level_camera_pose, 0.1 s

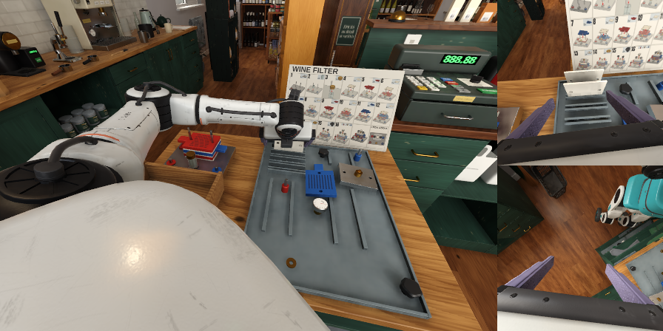R 482 85 -254, 0 100 0, -59 0 81, 128. L 129 418 598, 14 74 66, 99 -5 -15, 128. Base. Head 54 41. Camera 504, 0 66 75, 100 0 0
R620521186500600500441500581128 L532604400514574566599495485128 B500500500 E500500

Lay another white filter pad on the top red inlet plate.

L536605399515571569598499480128
